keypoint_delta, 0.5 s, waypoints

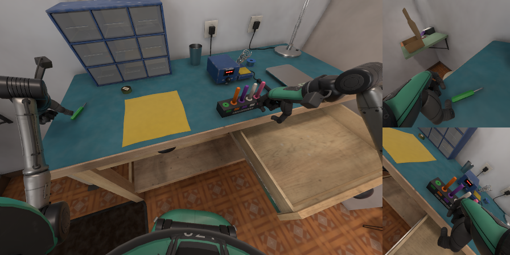R 269 339 315, 0 100 0, -50 0 86, 16, tips 18 25 107, 17 68 108, 6 43 74, -10 40 66, -21 39 59. L -495 349 340, 1 94 35, 100 0 -4, 16, tips 17 -26 106, 17 -69 107, 7 -44 74, -10 -40 66, -21 -39 60. Base. Head 5 44. Camera 1273, -1 79 61, 100 1 0

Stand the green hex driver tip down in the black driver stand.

R500500500498500504502500497i500500500m500500500r500500500l500500500 L503545519500500499509500502t500500499m500500500r500500500l500500500 B500500500
